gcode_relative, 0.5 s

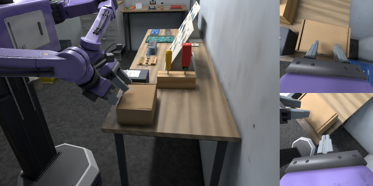R 564 -156 158, 22 53 -82, 92 -38 0, 1. L 542 15 124, 63 11 -77, 16 -99 0, 52. Base. Camera 854 -686 530, -29 81 -51, 95 32 -5

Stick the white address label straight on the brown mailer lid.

T1 G91 G1 X0.0 Y0.0 Z0.0 A0.0 B0.0 C0.0 S5.3
T2 G91 G1 X0.4 Y-0.3 Z-0.3 A0.0 B0.0 C0.0 S44.6
M100 (base) -12.1 -0.2 1.7
